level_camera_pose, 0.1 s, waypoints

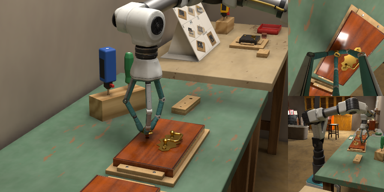R 8 525 1218, 0 100 0, 93 0 -36, 17, tips 0 -12 199, 15 9 199, -13 8 200. Base. Camera 1428, 0 33 94, 100 -1 0
R502631554500600500593500464017t500500500i500500500m500500500 B500500500

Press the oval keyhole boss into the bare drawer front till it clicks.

R502633555500600500593500464003t500505499i493496498m508495497
